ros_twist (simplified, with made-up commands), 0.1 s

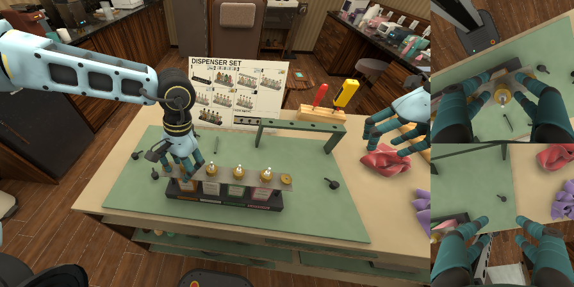R 441 -352 258, 0 0 -100, -16 -99 0, 43, tips 18 -30 131, 19 30 131, -19 30 131, -19 -30 131. L 367 134 166, -14 7 -99, 40 91 1, 40, tips 19 28 131, 19 -28 131, -19 -29 131, -19 29 131. Base. Camera 132 9 547, 66 9 -74, 13 -99 0

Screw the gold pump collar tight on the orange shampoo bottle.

right_twist: {linear: {x: 0.000, y: 0.000, z: 0.000}, angular: {x: 0.00, y: 0.00, z: 0.00}}
right_gripper: {position: 0.043}
right_thumb: {thumb_x: 0.000, thumb_y: 0.000, thumb_z: 0.000}
right_index: {index_x: 0.000, index_y: 0.000, index_z: 0.000}
right_middle: {middle_x: 0.000, middle_y: 0.000, middle_z: 0.000}
right_ring: {ring_x: 0.000, ring_y: 0.000, ring_z: 0.000}
left_twist: {linear: {x: 0.005, y: -0.041, z: -0.007}, angular: {x: -0.01, y: -0.01, z: 1.96}}
left_gripper: {position: 0.040}
left_thumb: {thumb_x: 0.000, thumb_y: 0.000, thumb_z: 0.000}
left_index: {index_x: 0.000, index_y: 0.000, index_z: 0.000}
left_middle: {middle_x: 0.000, middle_y: 0.000, middle_z: 0.000}
left_ring: {ring_x: 0.000, ring_y: 0.000, ring_z: 0.000}
cmd_vel: {linear: {x: 0.000, y: 0.000}, angular: {z: 0.00}}
